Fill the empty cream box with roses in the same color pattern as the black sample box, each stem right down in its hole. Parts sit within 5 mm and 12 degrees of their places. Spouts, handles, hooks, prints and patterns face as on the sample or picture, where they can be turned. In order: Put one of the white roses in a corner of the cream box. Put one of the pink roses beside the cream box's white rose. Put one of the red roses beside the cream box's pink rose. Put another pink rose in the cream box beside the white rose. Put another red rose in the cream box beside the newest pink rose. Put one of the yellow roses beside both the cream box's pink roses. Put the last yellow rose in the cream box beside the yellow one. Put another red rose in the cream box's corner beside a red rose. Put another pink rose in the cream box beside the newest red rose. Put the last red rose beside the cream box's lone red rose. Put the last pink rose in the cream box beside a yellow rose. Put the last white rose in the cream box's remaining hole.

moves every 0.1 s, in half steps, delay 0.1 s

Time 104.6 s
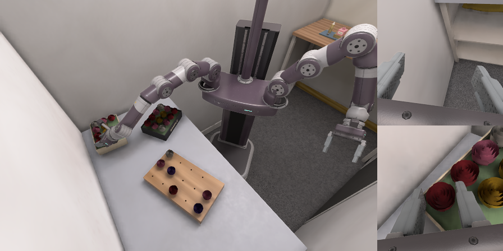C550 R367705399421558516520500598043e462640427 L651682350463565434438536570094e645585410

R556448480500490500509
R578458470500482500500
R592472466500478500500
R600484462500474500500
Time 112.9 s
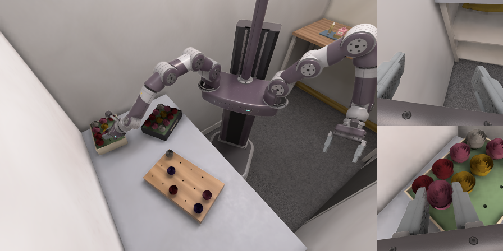C550 R378699406420558516520500598034e469624431 L651682350463565434438536570094e645585410

R500510500
R502508502
R502510502
R500510502
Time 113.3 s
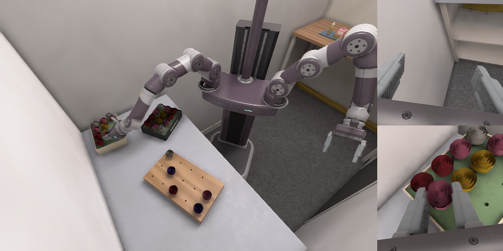C550 R379701406420557516520500598034e468626431 L651682350463565434438536570094e645585410

R500510502
R500510502
R500510502
R500510502
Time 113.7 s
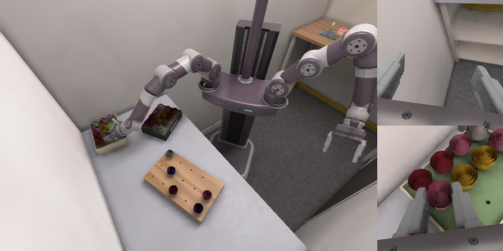C550 R378704406420558516520500598034e468628430 L651682350463565434438536570094e645585410

R502510502
R502510502
R500508502
R500508502
